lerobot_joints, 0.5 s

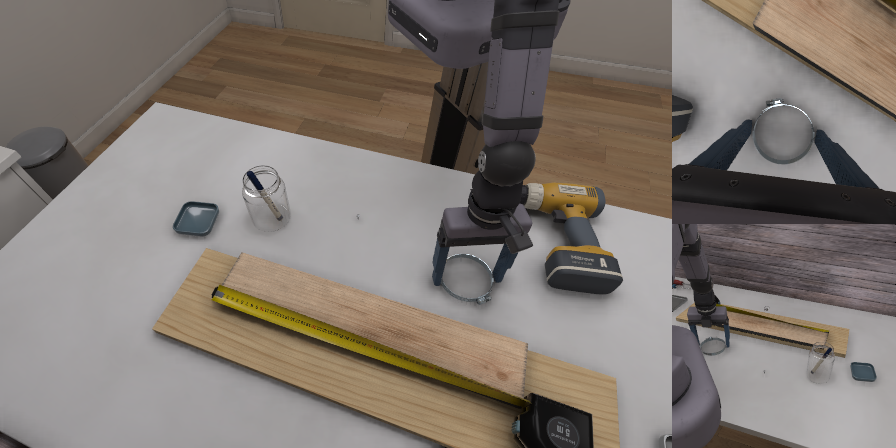R joints -67 64 85 2 25 -2, 248 460 17, 3 10 -99, 93 -38 -1, 104. Torso joints 866. Camera 599 696 670, -22 -56 -80, -91 41 -4
{"j1.pos": -67.4, "j2.pos": 63.8, "j3.pos": 85.4, "j4.pos": 1.6, "j5.pos": 24.6, "j6.pos": -1.8, "grip.pos": 82, "t1.pos": 865.9}

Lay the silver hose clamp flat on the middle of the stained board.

{"j1.pos": -67.4, "j2.pos": 63.8, "j3.pos": 85.5, "j4.pos": 1.7, "j5.pos": 24.5, "j6.pos": -1.9, "grip.pos": 73, "t1.pos": 865.9}
